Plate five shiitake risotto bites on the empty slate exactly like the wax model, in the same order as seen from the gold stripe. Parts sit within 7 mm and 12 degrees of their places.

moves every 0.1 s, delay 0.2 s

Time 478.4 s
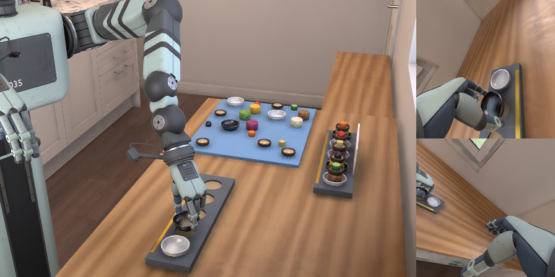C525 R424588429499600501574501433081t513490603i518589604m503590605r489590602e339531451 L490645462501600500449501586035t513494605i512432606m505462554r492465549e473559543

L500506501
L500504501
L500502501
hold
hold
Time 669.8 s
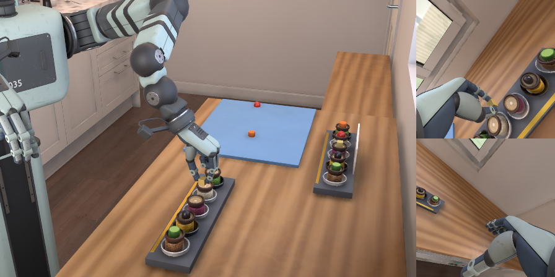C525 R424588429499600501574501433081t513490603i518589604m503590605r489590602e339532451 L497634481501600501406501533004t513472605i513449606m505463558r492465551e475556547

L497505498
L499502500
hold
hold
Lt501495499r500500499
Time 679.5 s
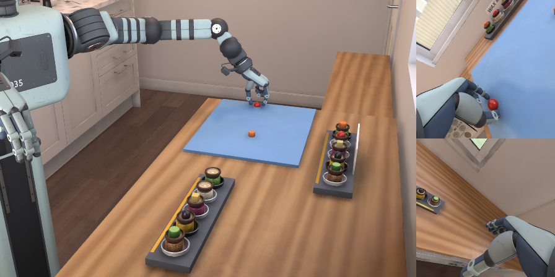C525 R424588429499600500574501433081t513490603i518589604m503590605r489590602e339532451 L539652638500600501403500525016t513481604i513441605m505464562r492466556e450596650

Lt500497500i500504500
Lt500496500i500504500
hold
Li500503499m500500499r500500499
Lt500497499i501504499m500500498r500500497
Lt500495499i501506499m500500497
L499498500m500500497
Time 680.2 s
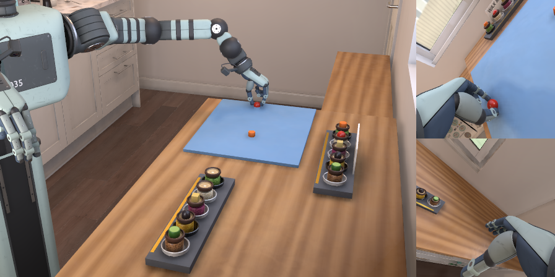C525 R424588429499600500574501433081t513490603i518589604m503590605r489590602e339532451 L539652638501600501403500525010t513477605i513446606m505463563r492466556e450596650

L499491500i500505499m500500497r500500498
L499483500
L498474497500501499500
L496467491500502500500
L492465478500504500500
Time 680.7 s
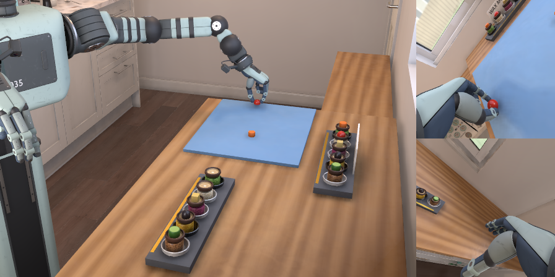C525 R424588429499600500574501433081t513490603i518589604m503590605r489590602e339532451 L539649638501600500403500525009t513476605i513447606m505463558r492466552e450595651

L489467465500505500500
L486477456500506500500
L485488450500506500500
L484495447499506500500
L483498447499505501500
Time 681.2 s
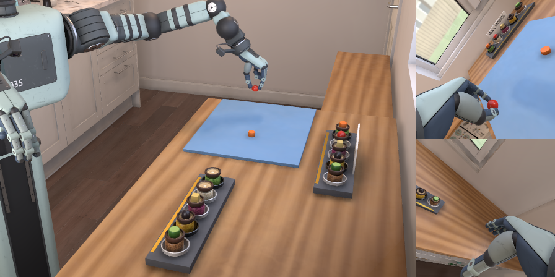C525 R424588429499600500574501433081t513490603i518589604m503590605r489590602e339532451 L535633624501600501405501532009t513476605i513447606m505463558r492466552e451592651

L483499446500506501500
L483500447500506500500
L483500448499506500500
L483499448499506500500
L483499447500505500500
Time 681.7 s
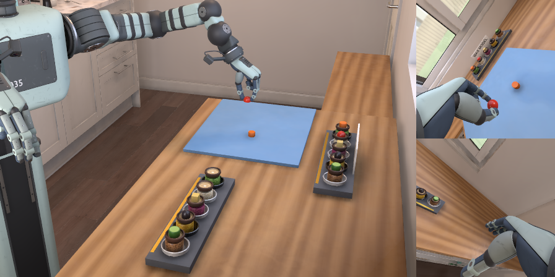C525 R424588429499600500574501433081t513490603i518589604m503590605r489590602e339532451 L528632595501600501409501542009t513476605i513447606m505463558r492466552e456590648

L483499447500505500500
L484499447499506500500
L484499448499506501500
L483499448500506500500
L483500448500506500500
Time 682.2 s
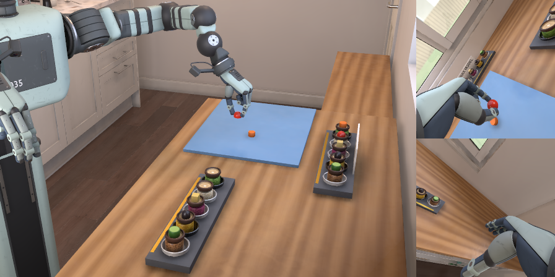C525 R424588429499600500574501433081t513490603i518589604m503590605r489590602e339532451 L520632566501600500414501551009t513476605i513447606m505463558r492466552e469581638

L483499447499506500500
L484499447500505500500
L484499449500505500500
L483499448499506500500
L483500448499506500500
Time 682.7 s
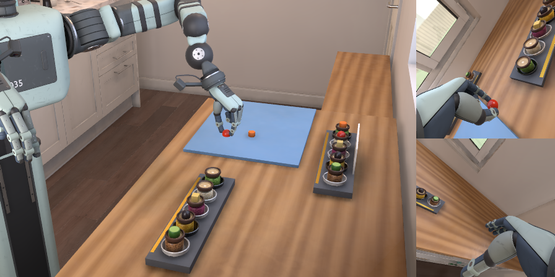C525 R424588429499600500574501433081t513490603i518589604m503590605r489590602e339532451 L512632540501600500420501559009t513476605i513447606m505463558r492466552e483568616

L484500449500505500500
L485501452500506500500
L487502457499506500500e502501459
L489505464499506500500
L491507472500505500500
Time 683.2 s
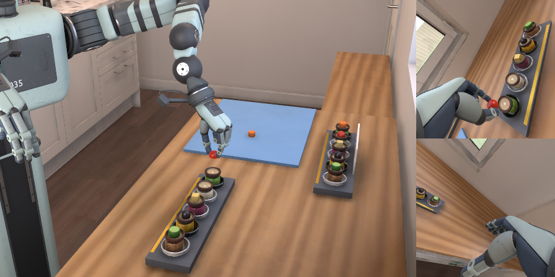C525 R424588429499600500574501433081t513490603i518589604m503590605r489590602e339532451 L503632509501600500427500568009t513476605i513447606m505463558r492466552e488561589

L493507480500504500500
L495507487499503499500
L497506493
L498504496500501500500
L499502499
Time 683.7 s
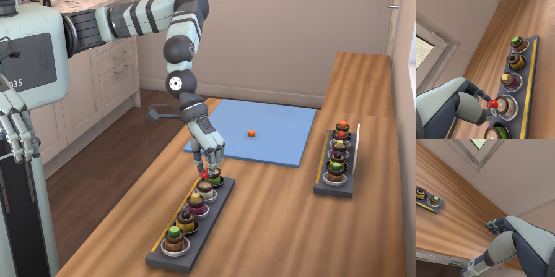C525 R424588429499600500574501433081t513490603i518589604m503590605r489590602e339531451 L499636494501600500433501574009t513476605i513447606m505463558r492466552e488563576

hold
hold
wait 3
L500499502
hold
hold
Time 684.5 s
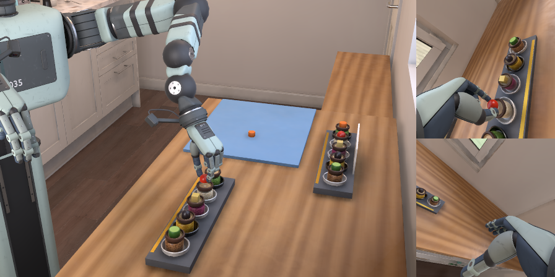C525 R424588429499600500574501433081t513490603i518589604m503590605r489590602e339531451 L499638493501600500434501575009t513476605i513447606m505463558r492466552e488564574

hold
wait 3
L499503501
L500506501
L500505501
L500503501t500496499i501503499r500499499
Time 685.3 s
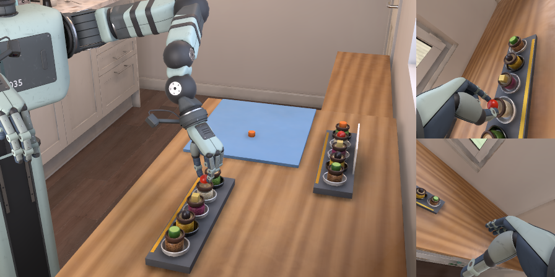C525 R424588429499600500574501433081t513490603i518589604m503590605r489590602e339531451 L499638493501600500434501575009t513476605i513447606m505463558r492466552e488564574

L499502501t500499500i500501500r500500499
L499501501t500501500i500499500r500501500
Lr500501501
Lt500501500i500499500
Lt500501500
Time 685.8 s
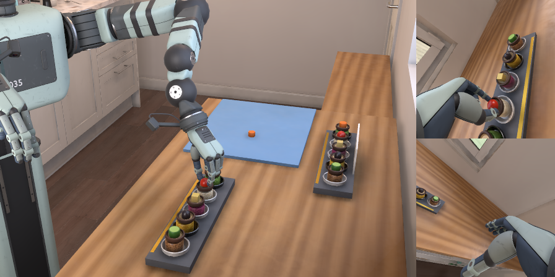C525 R424588429499600500574501433081t513490603i518589604m503590605r489590602e339531451 L499640493501600500434501575010t513477605i513446606m505463558r492466551e488565574

Lt500503500i499496500m500500501
Lt500506500i500493500m500500502r500500502
Lt500504500r500500503
Lm500500502
Lm500500502
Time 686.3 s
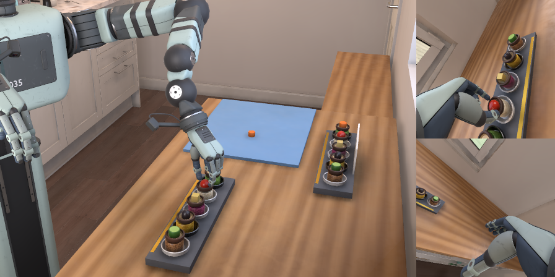C525 R424588429499600500574501433081t513490603i518589604m503590605r489590602e339531451 L499640493501600500434501575017t513482605i513441606m505463559r492467553e488565574

Lr500500501
L499494501m500500502
L500489502
L502484507500499500500
L504481515500497500500
L509485528500496500500t500502500i500498500
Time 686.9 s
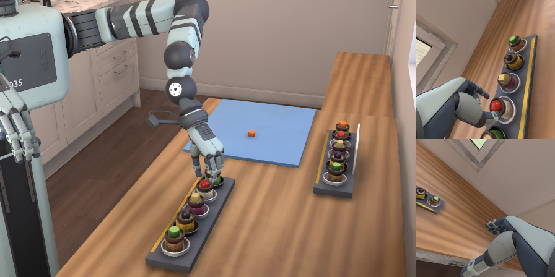C525 R424588429499600500574501433081t513490603i518589604m503590605r489590602e339531451 L499639493501600500434501575019t513483605i513439606m505464562r492467555e488564575

L514491539500495500500e503503537
L517496546500495500500t500502500e502508543
L518498548500495500500
L518499548500495500500
L517499547500495500500
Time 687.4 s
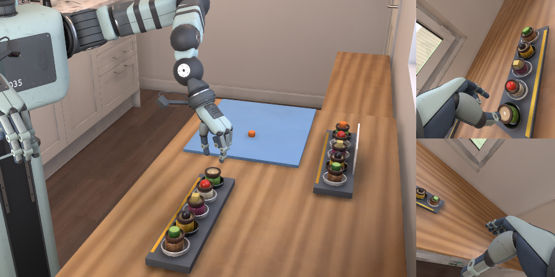C525 R424588429499600501574501433081t513490603i518589604m503590605r489590602e339531451 L505632509501600500428501570022t512484605i513437606m505463562r492467555e488562591

L516499548500495500500
L517499548500494500500
L517500547501494500500
L517499547501495500500
L517499547500495500500
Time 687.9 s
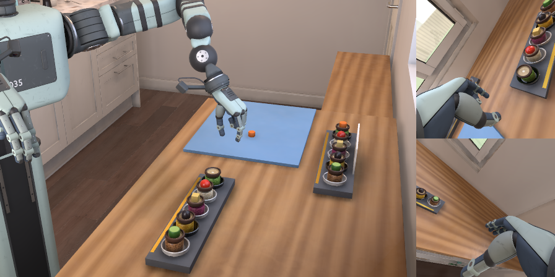C525 R424588429499600500574501433081t513490603i518589604m503590605r489590602e339532451 L515632535501600499421501562022t512485605i513437606m505463562r492467555e483568616

L517500547500495500500
L517502547500495499500
L517505546500494499500
L515510542501494500500
L513515535501495500500
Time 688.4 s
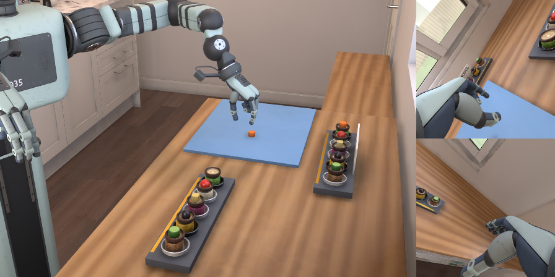C525 R424588429499600500574501433081t513490603i518589604m503590605r489590602e339532451 L525632561501600499416501554022t512485605i513437606m505463562r492467555e473577634

L509519527500495500500
L506519519500495499500
L503516512500495499500
L501513507500496500500
L500509503
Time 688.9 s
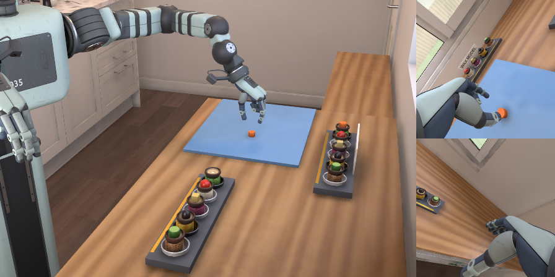C525 R424588429499600500574501433081t513490603i518589604m503590605r489590602e339532451 L531641579501600500411501545022t512485605i513437606m505463562r492467555e465584642

L500505501
hold
hold
hold
hold
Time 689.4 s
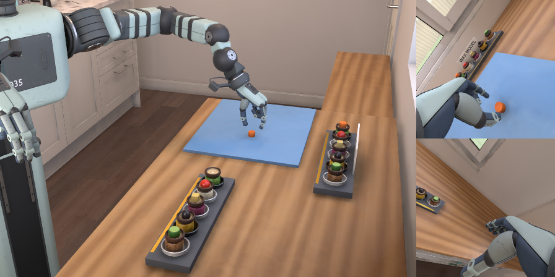C525 R424588429499600500574501433081t513490603i518589604m503590605r489590602e339532451 L532646581501600500409501542022t512485605i513437606m505463562r492467555e465585642

L498499500
hold
L498499499
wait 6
L498504501t500497499i500503499
L497509501t500494499i500506499m500500498r500499499
L497511501t500498500i500502500m499500500r500499500
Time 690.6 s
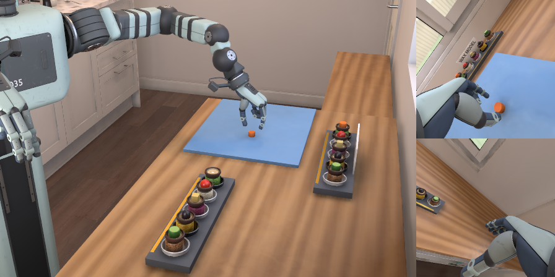C525 R424588429499600500574501433081t513490603i518589604m503590605r489590602e339532451 L532646580501600500409501542022t512485605i513437606m505463562r492467555e465585642

L498509500t500497500i500503500m500500499r500500499
L499506500t500501500i499500500m500500501r500500501
L499503500t500497500i500504500
Lt500497500i500505500
Lt500496500
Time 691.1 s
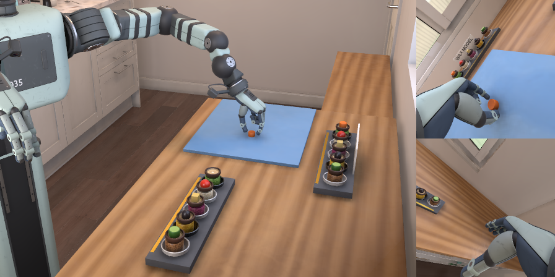C525 R424588429499600500574501433081t513490603i518589604m503590605r489590602e339532451 L531651581501600500409501542016t513480604i513441605m505464562r492466555e465585642

Lt500497500i500505500
Lt500497500i500505500
Lt500499500i500501500
Lt500497499i500504498m500500499r500500499
Lm500500498r500500497
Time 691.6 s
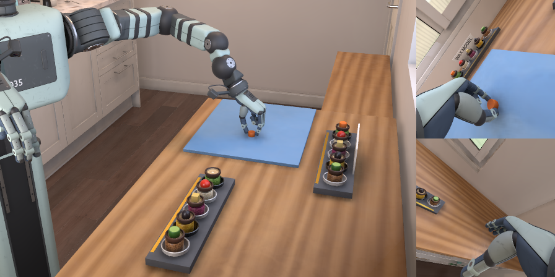C525 R424588429499600500574501433081t513490603i518589604m503590605r489590602e339532451 L531651581501600500409501542010t513477604i513446606m505464562r492466556e465585642

Lt500495499i501505499m500500497
L499498500
L499492500m500500497r500500498
L498483499
L497474497500501500500
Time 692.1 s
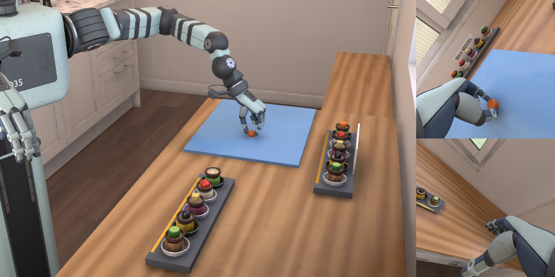C525 R424588429499600500574501433081t513490603i518589604m503590605r489590602e339532451 L531651581501600500409501542009t512477604i513447605m505463560r492466553e465585642

L496467493500502500500
L491466480500503500500
L486468466501505500500
L482478456501505500500
L480488451500505500500
